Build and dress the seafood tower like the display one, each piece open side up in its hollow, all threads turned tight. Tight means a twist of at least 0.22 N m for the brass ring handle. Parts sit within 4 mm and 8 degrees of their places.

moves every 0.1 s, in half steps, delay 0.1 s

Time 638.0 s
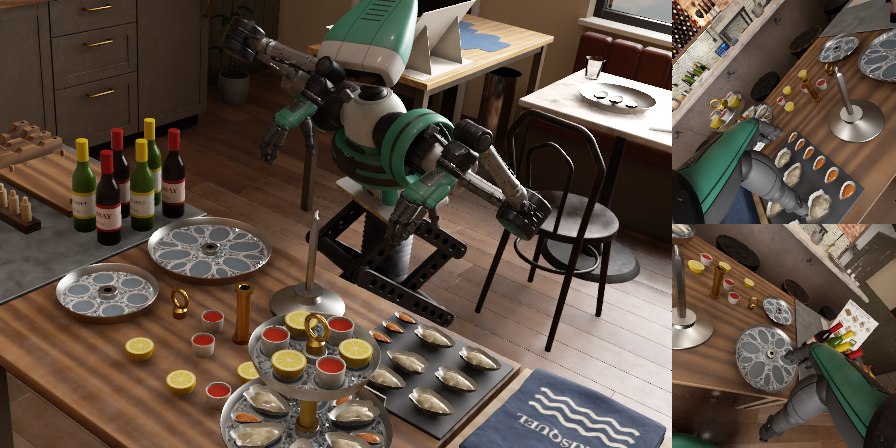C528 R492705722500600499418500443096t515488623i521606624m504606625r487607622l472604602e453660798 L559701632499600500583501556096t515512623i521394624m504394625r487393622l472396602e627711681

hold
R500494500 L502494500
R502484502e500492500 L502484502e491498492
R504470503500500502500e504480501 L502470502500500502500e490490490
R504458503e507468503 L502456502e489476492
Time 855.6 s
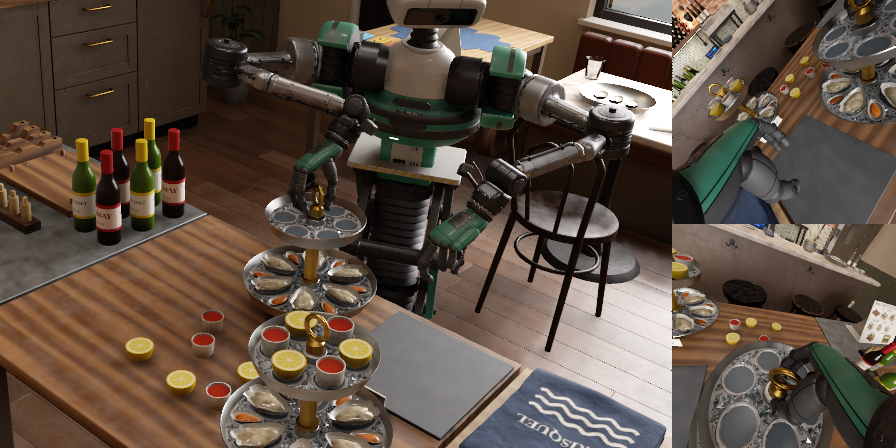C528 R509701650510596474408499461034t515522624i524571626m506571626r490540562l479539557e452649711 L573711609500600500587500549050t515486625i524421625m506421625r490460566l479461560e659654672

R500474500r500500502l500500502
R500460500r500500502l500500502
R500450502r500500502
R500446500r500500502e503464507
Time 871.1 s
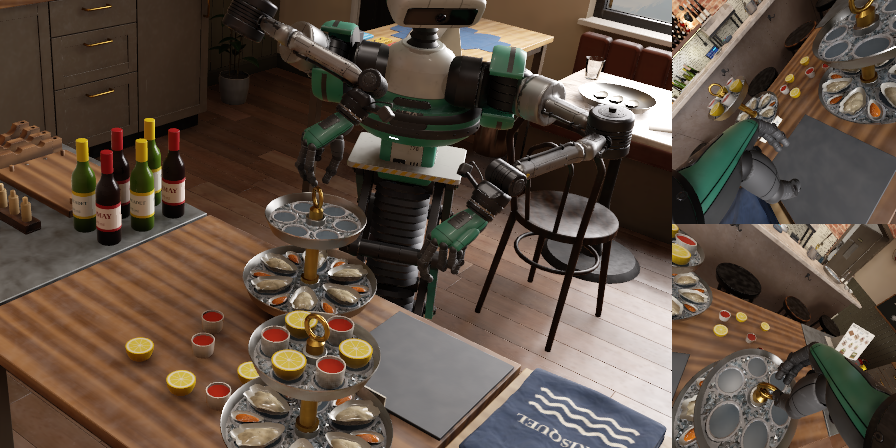C528 R510685649500600499410499457013t515534623i523561625m506562625r490540565l479539559e465620709 L573711609500600500587500549050t515486625i524421625m506421625r490460566l479461560e659654672

R502502498t500496501
hold
R500500500
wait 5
R500504500500504500500
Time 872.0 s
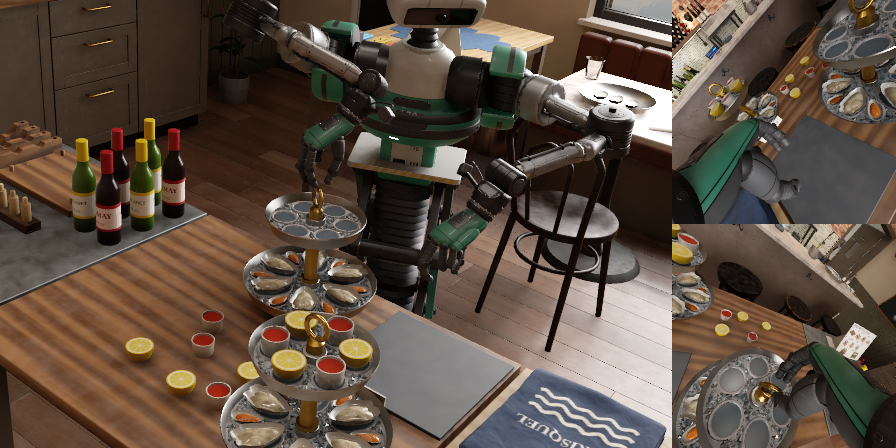C528 R510685649500600499410500457019t515530624i523563625m507564625r490540566l479539560e465621709 L573711609500600500587500549050t515486625i524421625m506421625r490460566l479461560e659654672

R500512500500510500500
R500522500500512500500
R500526500500510500500
R500528500e505504493
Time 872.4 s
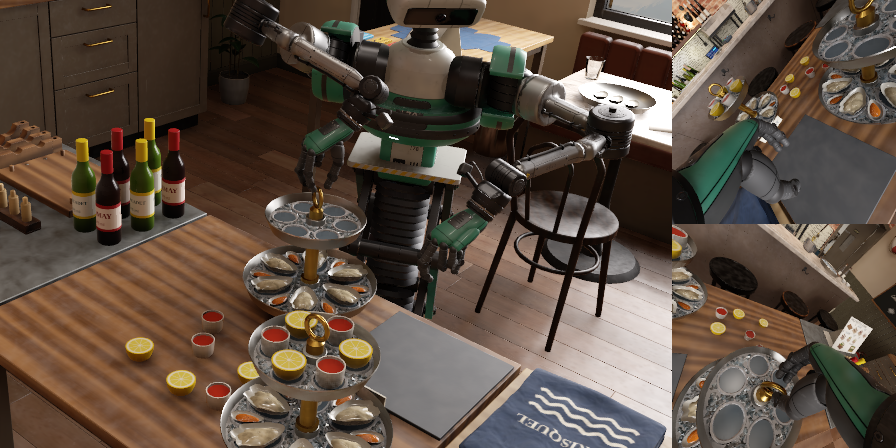C528 R510689649500600499407500464019t515530624i523563625m507564625r490540566l479539560e466622706 L573711609500600500587500549050t515486625i524421625m506421625r490460566l479461560e659654672

R500526500
R500520502
R500514502
hold
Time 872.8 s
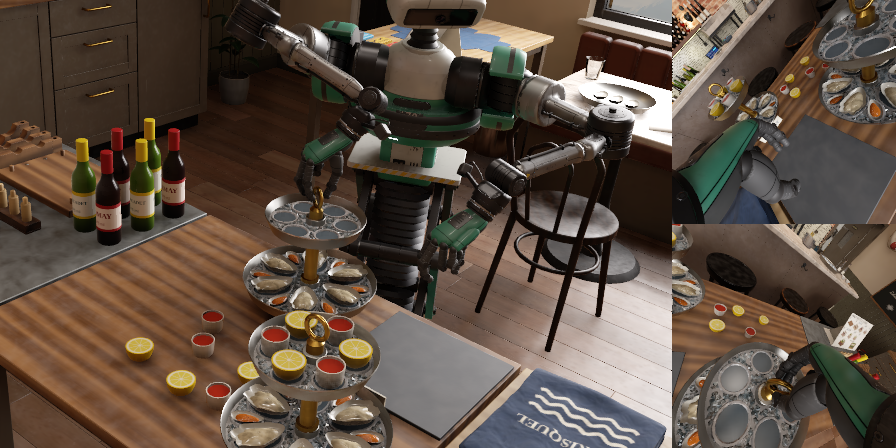C528 R510694649500600499407500464019t515530624i523563625m507564625r490540566l479539560e467623705 L573711609500600500587500549050t515486625i524421625m506421625r490460566l479461560e659654672

R500502500
hold
hold
R500498500498520500500
R498498500498542500500
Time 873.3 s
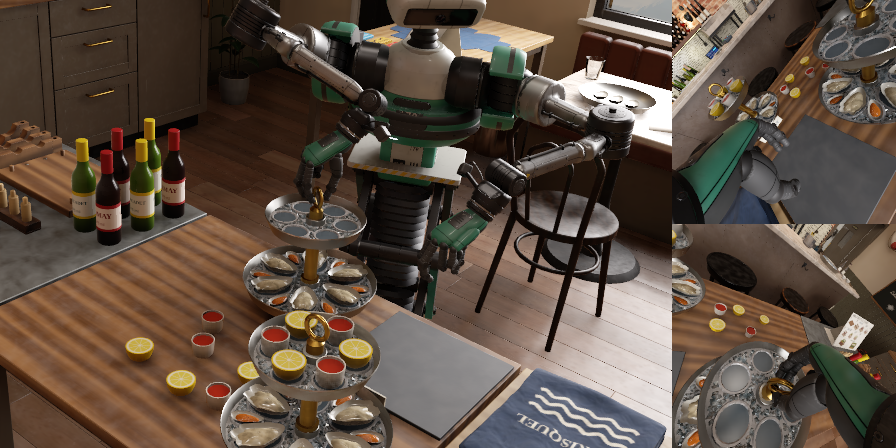C528 R510694649500600499405500469019t515530624i523563625m507564625r490540566l479539560e467623704 L573711609500600500587500549050t515486625i524421625m506421625r490460566l479461560e659654672

R498500500500556500500e531500475
R498500500502566500500e543488476
R498498500500570502500
R498498500500568502500e533504478
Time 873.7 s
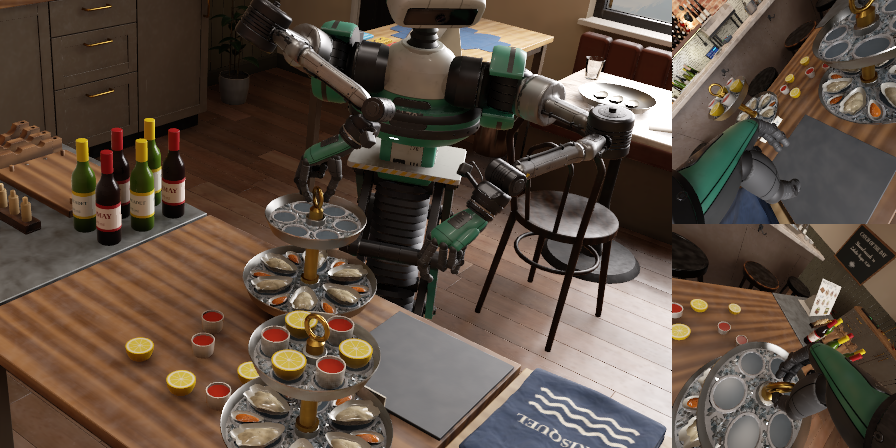C528 R510694649500600499401500516019t515530624i523563625m507564625r490540566l479539560e475622699 L573711609500600500587500549050t515486625i524421625m506421625r490460566l479461560e659654672

R498500502500558500500
R498500502500548500500
R498500502500540500500
R498500502500538500500t501501500m499499500
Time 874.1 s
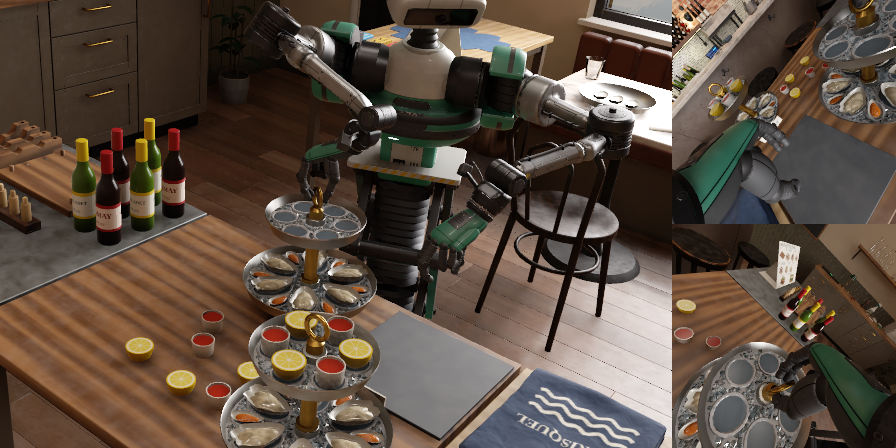C528 R509694649499600499414500551020t514528624i523563625m507565625r490540566l479539560e478625696 L573711609500600500587500549050t515486625i524421625m506421625r490460566l479461560e659654672

R498498502500538500500
R500500502500536500500t502502500m499498500
R500500502500536500500t503503500
R500500502500538500500
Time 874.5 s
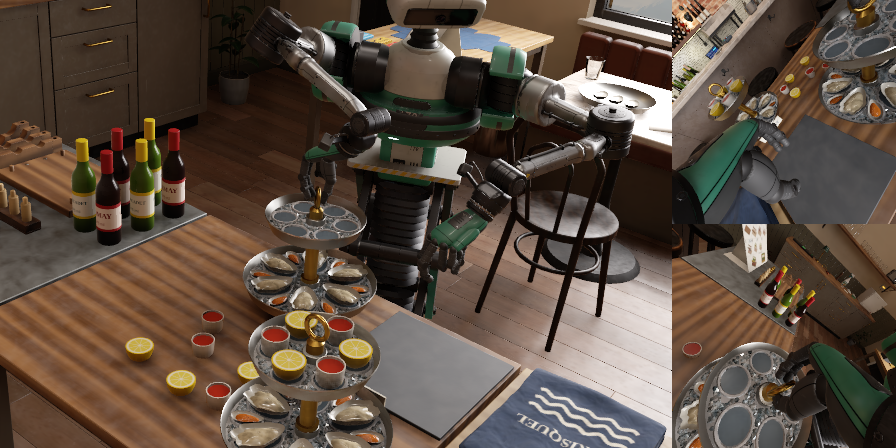C528 R509694649499600499431500573021t513528625i523563625m506565626r490540566l479539560e479627695 L573711609500600500587500549050t515486625i524421625m506421625r490460566l479461560e659654672

R500500502500538502500t504503500m499498499
R500500502500538502500
R500500502500538500500t505504499m499497499e500500500
R500500502500538500500
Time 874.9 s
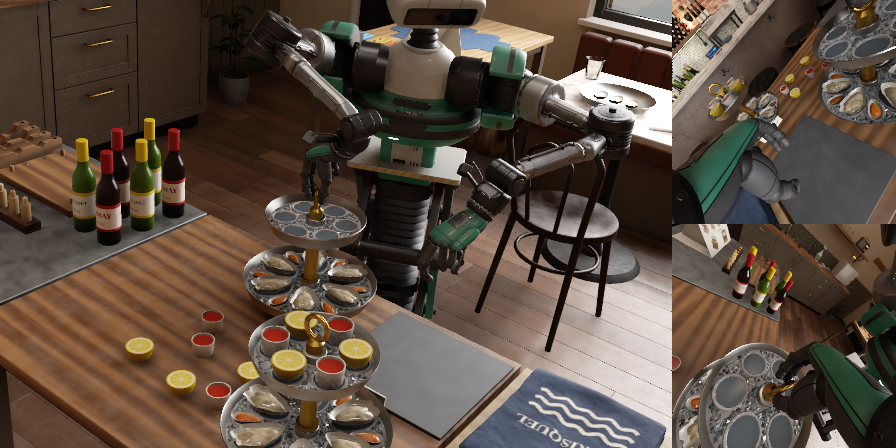C528 R509694649499600500457500590021t512528625i523563625m506565626r490540566l479539560e479628694 L573711609500600500587500549050t515486625i524421625m506421625r490460566l479461560e659654672

R500500502500538500500t506504499m499497499
R500500502500536500500t507505499
R502500502500528500500m499496498
R502500502500520500500t508506499
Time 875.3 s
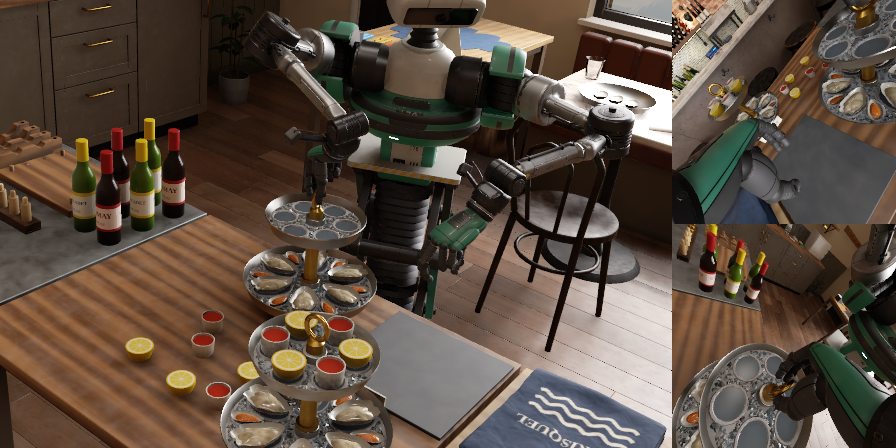C528 R508694650498600500477499597021t511528624i523563625m506565626r490540566l479539560e478629694 L572711609500600500587500549050t515486625i524421625m506421625r490460566l479461560e659654672

R500498500500492500500t509506499
Rt510506499m499495498
Rt509506499
R498498500500502500500m500496499
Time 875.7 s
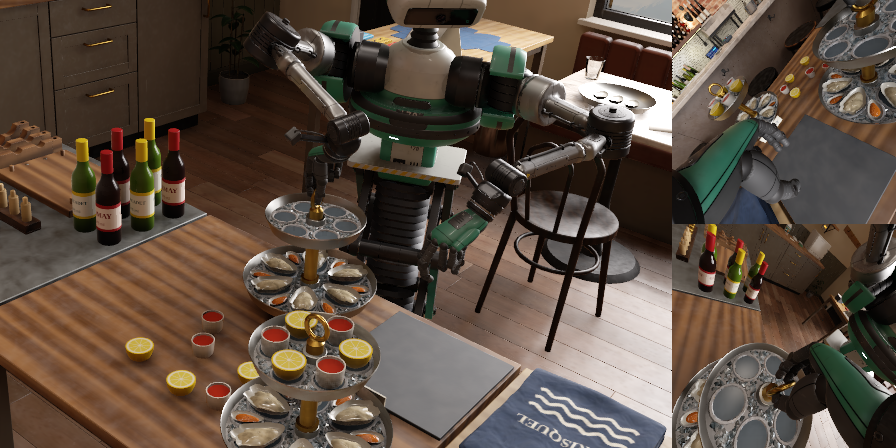C528 R509694650498600500473499596019t515530624i523563625m506564625r490540566l479539560e478629694 L573711609500600500587500549050t515486625i524421625m506421625r490460566l479461560e659654672

hold
hold
R498498502500510500500
R498500502500516500500
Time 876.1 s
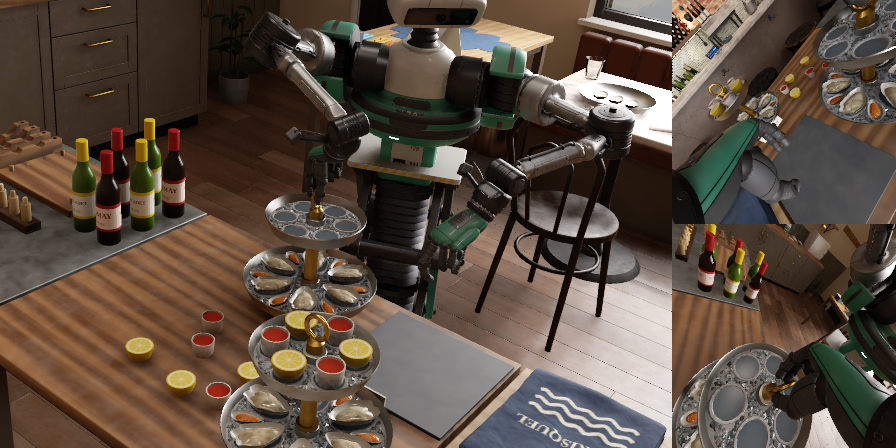C528 R509694650499600500477499597019t515530624i523563625m506564625r490540566l479539560e478629694 L573711609500600500587500549050t515486625i524421625m506421625r490460566l479461560e659654672

R498500502500520500500
R498498502500520500500
Rm499496499
hold
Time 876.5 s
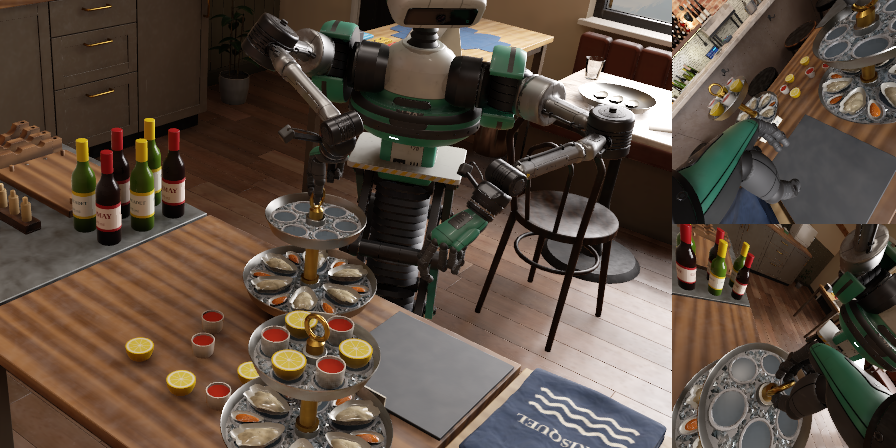C528 R509694650499600501486499599019t515530624i523563625m506564625r490540566l479539560e477630694 L573711609500600500587500549050t515486625i524421625m506421625r490460566l479461560e659654672

hold
R498500502500514500500
R498500502500528502500t506505499
R498500502500532502500m499495498
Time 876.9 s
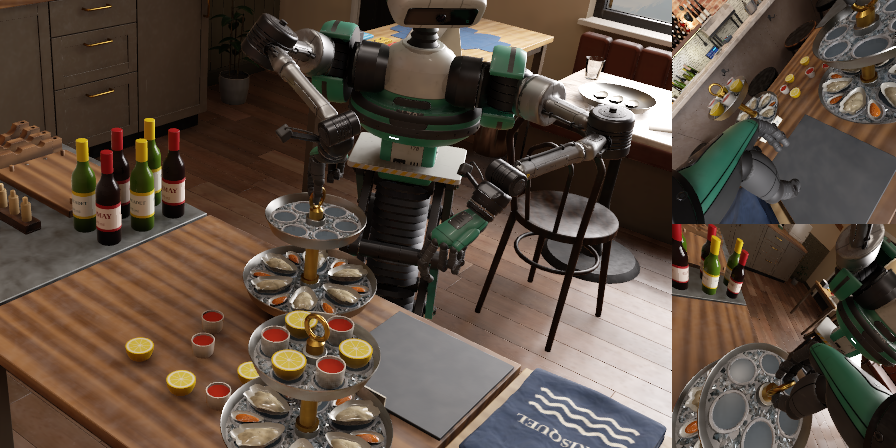C528 R509694650498600501495499600019t515529624i523563625m506564626r490540566l479539560e476630695 L573711609500600500587500549050t515486625i524421625m506421625r490460566l479461560e659654672

R498500502498532500500
R500500502498532500500t508506499
R500498502500530500500
R500500502500520500500
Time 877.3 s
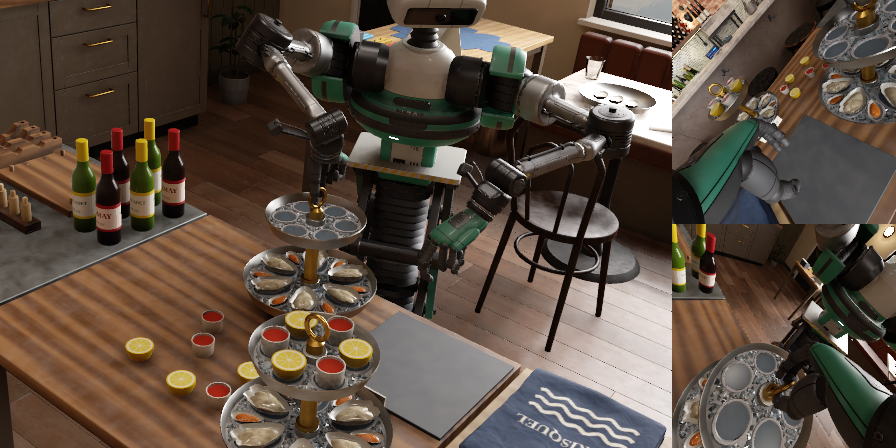C528 R508694650498600501517500599020t513529625i523563625m506564626r490540566l479539560e474631696 L573711609500600500587500549050t515486625i524421625m506421625r490460566l479461560e659654672

Rt510507499
hold
hold
R500500500500518500500t511508498m500495498
R500500502500530500500
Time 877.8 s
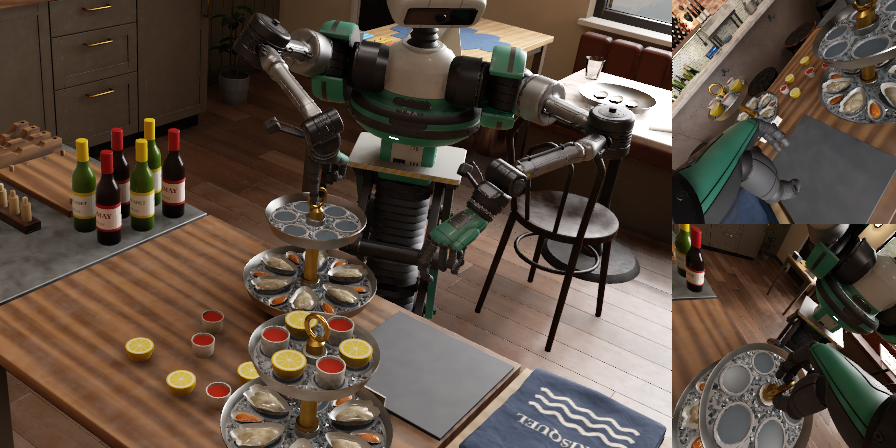C528 R509694650498600501520500598020t513529625i523563625m506564626r490540566l479539560e472631697 L573711609500600500587500549050t515486625i524421625m506421625r490460566l479461560e659654672

R500500502500524500500t512508498e492492509
hold
Rt513508498
Rm498494498
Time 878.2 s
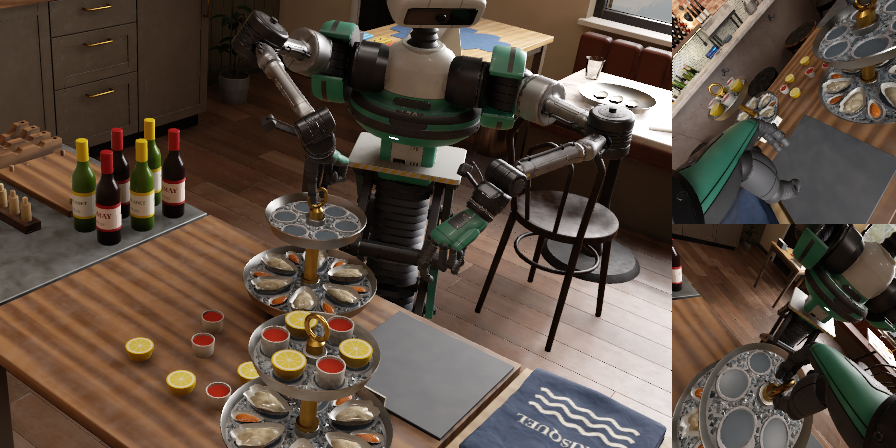C528 R509694650499600501532500595020t513529624i523563625m508565625r490540566l479539560e472630698 L573711609500600500587500549050t515486625i524421625m506421625r490460566l479461560e659654672

Rt513509498
Rt514509497m498494497
R500498500500500500500t514507498i500503500m498497498
R500498500500492500500t514504498i500505500m498499498
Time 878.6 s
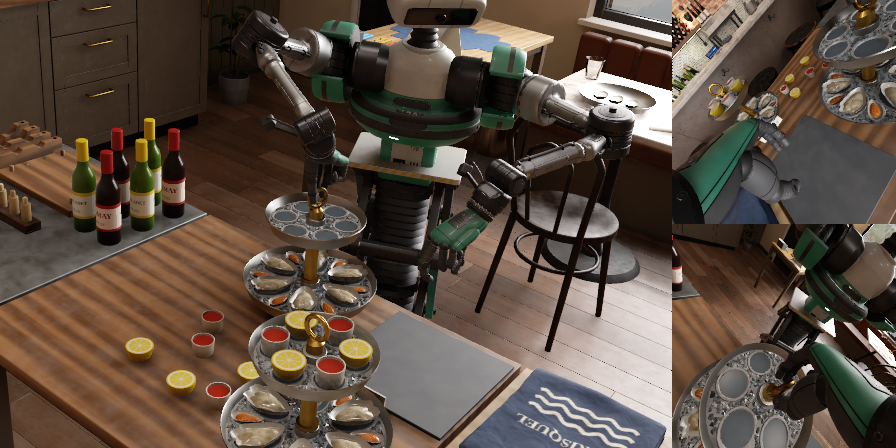C528 R509694650499600501532500595020t513529624i523563625m507564625r490540566l479539560e472630697 L573711609500600500587500549050t515486625i524421625m506421625r490460566l479461560e659654672

R500498500500480500500t515504498i500504500m498499498
R498498500500464500500t514503498m498499498
R498496500500454500500
R498496500500448500500t511501499m499500500
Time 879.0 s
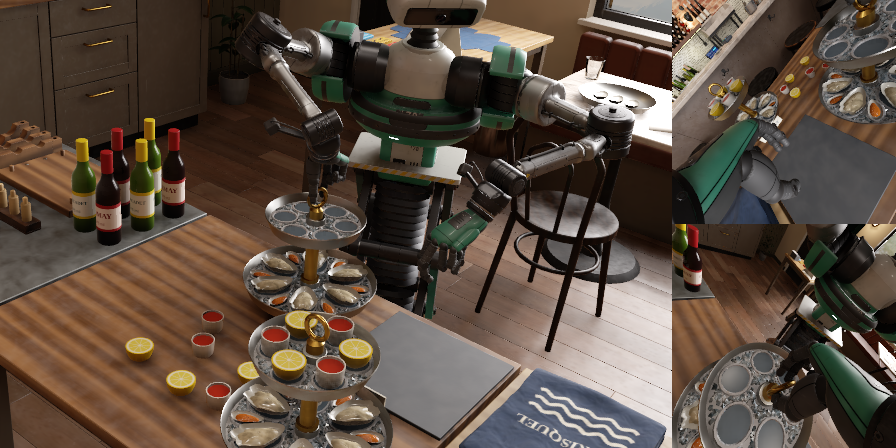C528 R509694650498600501512500599022t518529623i523568625m505565624r490540566l479539560e475630695 L573711609500600500587500549050t515486625i524421625m506421625r490460566l479461560e659654672

R496496499500444498500
R496492499500440498500t504501500m501501501
R498484500500442500500t502501500m502502501
R502468500500454500500t496500501e513474505
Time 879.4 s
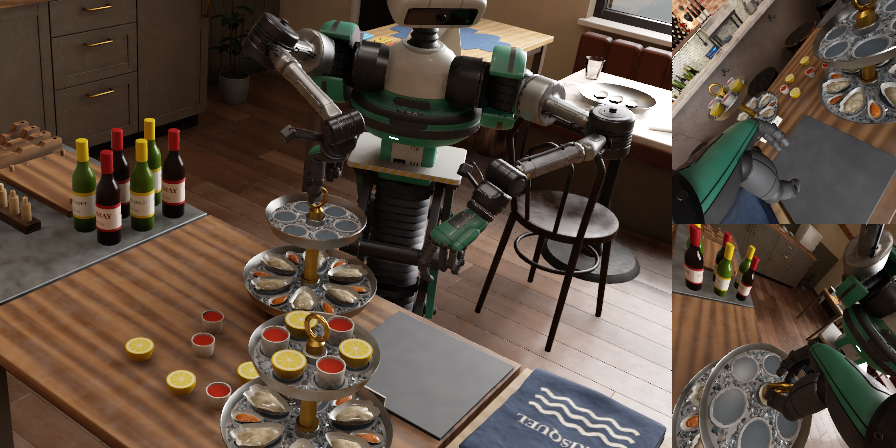C528 R508692649499600500465500594023t527529623i523568625m506566624r490540566l479539560e478629694 L572711609500600500587500549050t515486625i524421625m506421625r490460566l479461560e659654672

R502456500500468500500t490497501e517464507
R502458500500484502500t489497501e514466511
R500470500e513474509
R500484500500500500500
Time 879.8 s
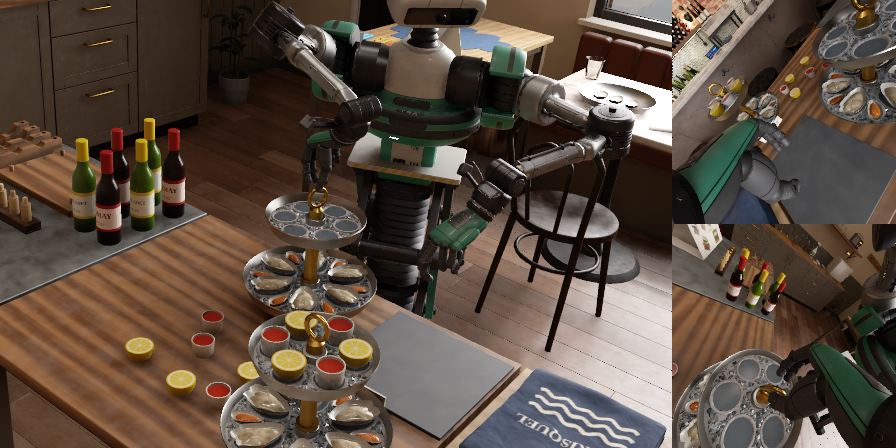C528 R509684650498600499451500587026t516526624i523568625m506567625r490540566l479539560e481622696 L573711609500600500587500549050t515486625i524421625m506421625r490460566l479461560e659654672

R498494500
hold
hold
hold
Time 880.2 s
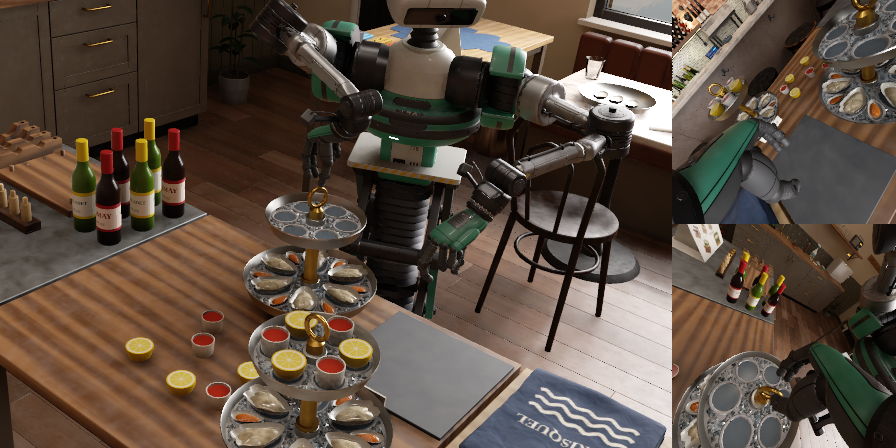C528 R509684649498600499451500587026t515526624i523568625m506567625r490540566l479539560e481621697 L573711609500600500587500549050t515486625i524421625m506421625r490460566l479461560e659654672

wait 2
R487498485500488500500t500494500i500505500m500506501
R471498470502474500500t500489500i500511500m500512501
R454498454502460500500t500485500i500514500m500515500
R441498444500452500500
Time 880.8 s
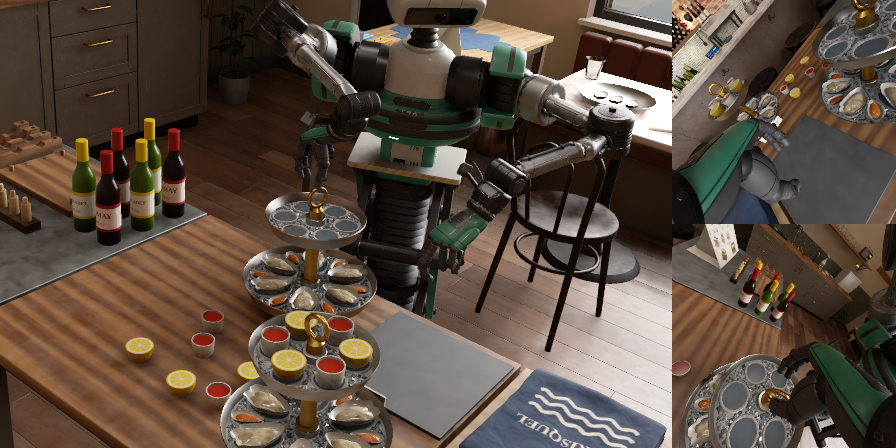C528 R503683644498600500437499578047t515516624i523578626m506578626r490540566l479539560e482622696 L573711609500600500587500549050t515486625i524421625m506421625r490460566l479461560e659654672

R435496437500446500500
R431496434500442500500
R431498434500440500500
R431500434498442500500
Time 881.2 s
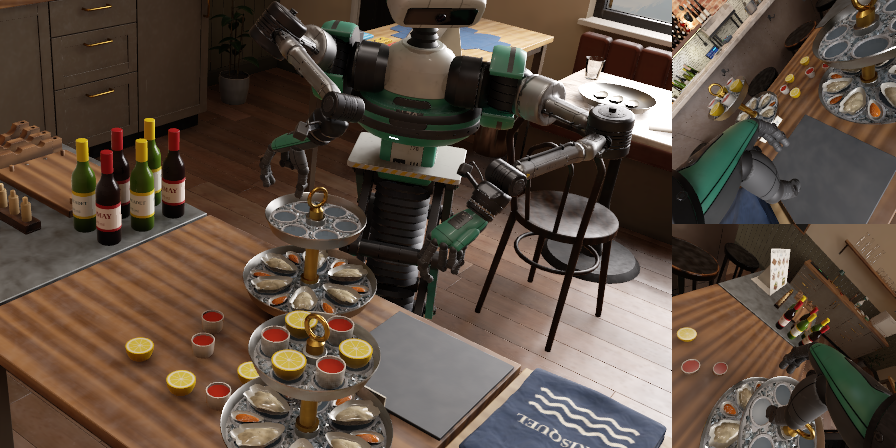C528 R488683630499600500411499546058t515510624i523583626m506584625r490540566l479539560e480624695 L573711609500600500587500549050t515486625i524421625m506421625r490460566l479461560e659654672

R435504437498442500500e484498511
R438510441498440500500
R443522446498440502500
R452536452498442500500e457528512
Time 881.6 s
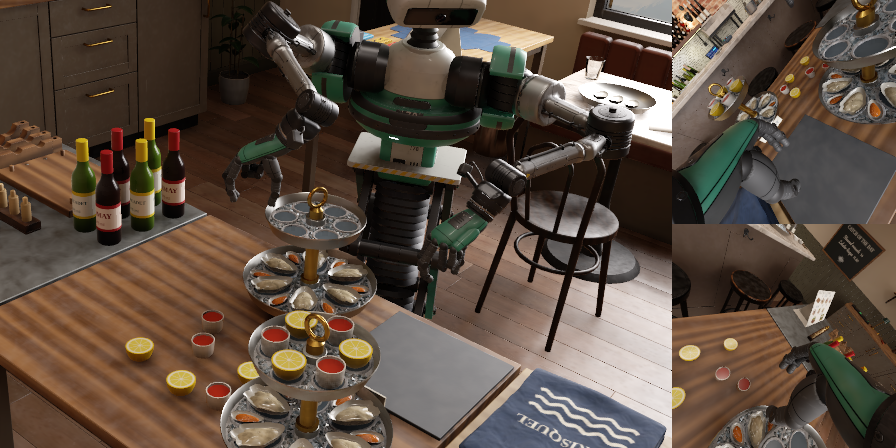C528 R474686616499600500400499499058t515510624i523583626m506584625r490540566l479539560e476625697 L573711609500600500587500549050t515486625i524421625m506421625r490460566l479461560e659654672

R459550460498442500500e453534513
R466562467498440500500
R474576475498440500500e452538519
R479584480498440500500e450552517
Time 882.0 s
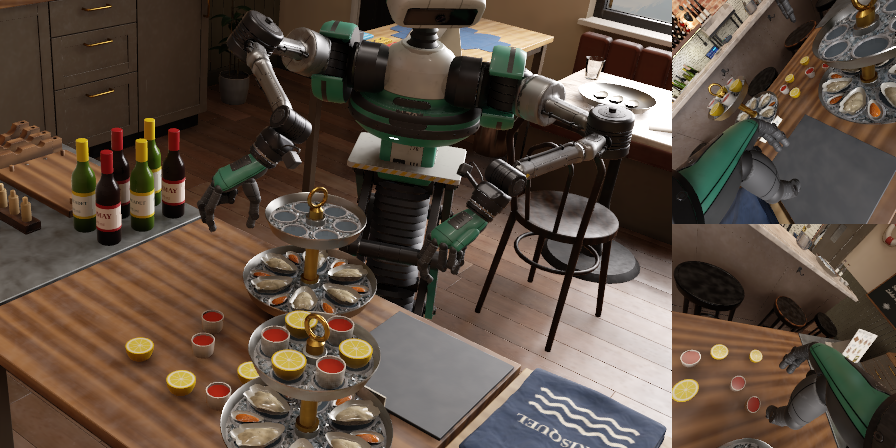C528 R467700609499600499410499457058t515510624i523583626m506584625r490540566l479539560e466633700 L573711609500600500587500549050t515486625i524421625m506421625r490460566l479461560e659654672

R481590482498442498500e456552518
R481592482498442498500e466544516
R483592482498440498500
R483592482498440498500
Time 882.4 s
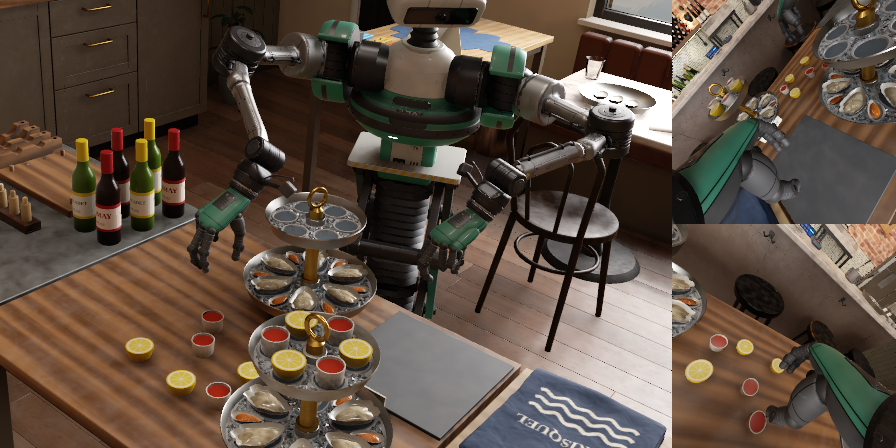C528 R463717605499600499432499427058t515510624i523583626m506584625r490540566l479539560e459643703 L573711609500600500587500549050t515486625i524421625m506421625r490460566l479461560e659654672

R485592483498442498500
R483592482498442498500
R485594485496446497500
R486590487496454499500
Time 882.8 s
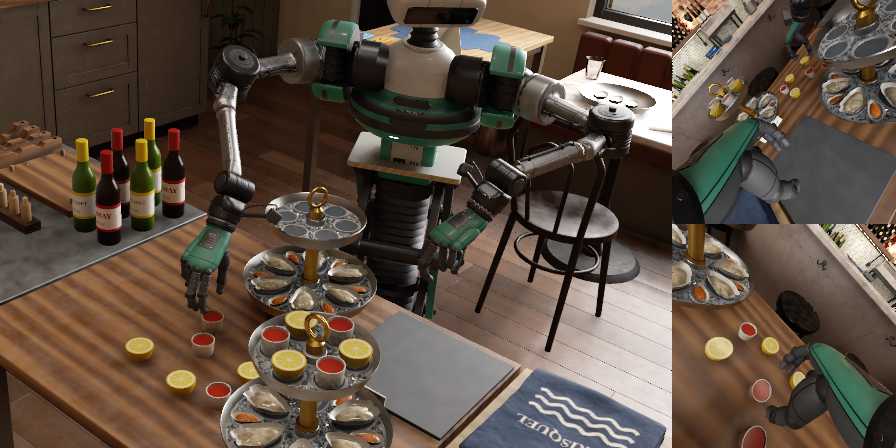C528 R459740602500600499472499404058t515510624i523583626m506584625r490540566l479539560e458655703 L573711609500600500587500549050t515486625i524421625m506421625r490460566l479461560e659654672

R492572490496470499500
R497552495
R500528498
R502508500500500500500
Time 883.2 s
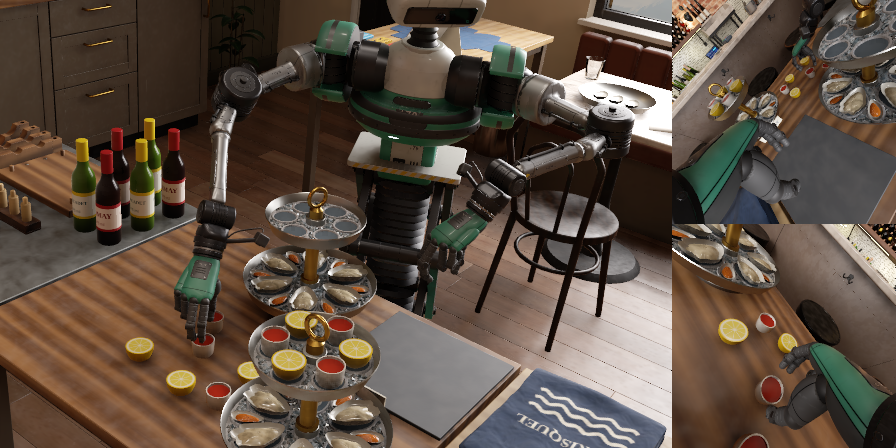C528 R458749600500600498481498402058t515510624i523583626m506584625r490540566l479539560e460664701 L573711609500600500587500549050t515486625i524421625m506421625r490460566l479461560e659654672

R500500500
hold
R500500500
hold
hold
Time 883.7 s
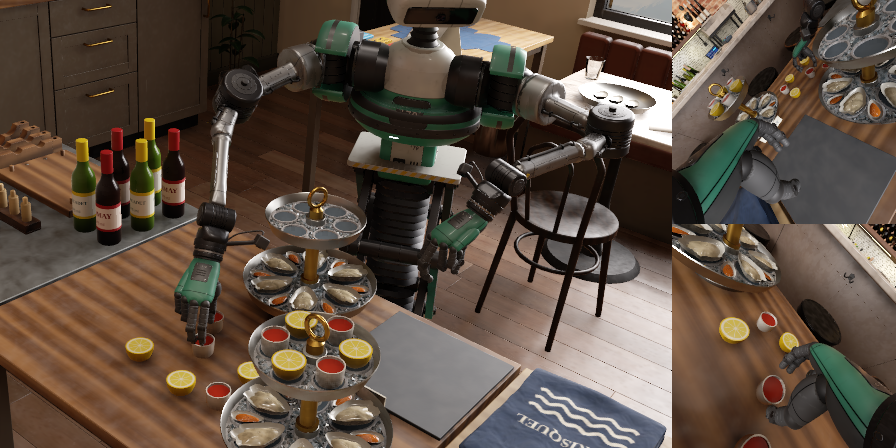C528 R458749600500600498481498402058t515510624i523583626m506584625r490540566l479539560e461664701 L573711609500600500587500549050t515486625i524421625m506421625r490460566l479461560e659654672

hold
hold
R500498500
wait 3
R500504500
R500512500
R500520500
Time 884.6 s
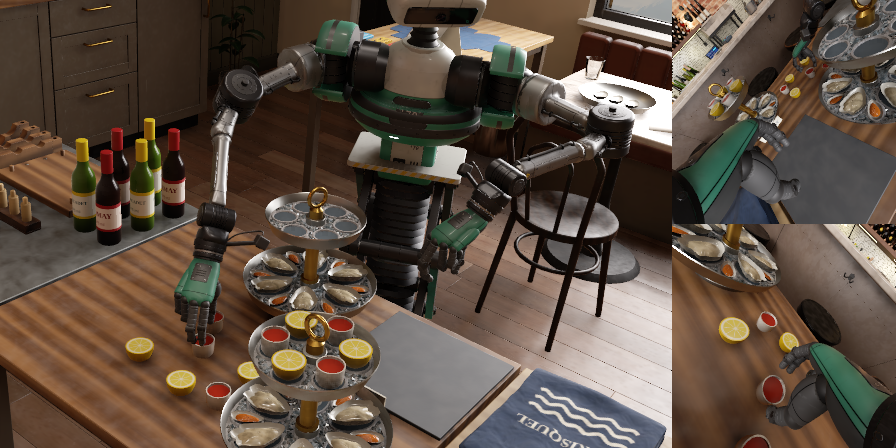C528 R458751600500600498481498402058t515510624i523583626m506584625r490540566l479539560e461665701 L573711609500600500587500549050t515486625i524421625m506421625r490460566l479461560e659654672

R500524500
R500526500500498500500
R500524500
R500518502
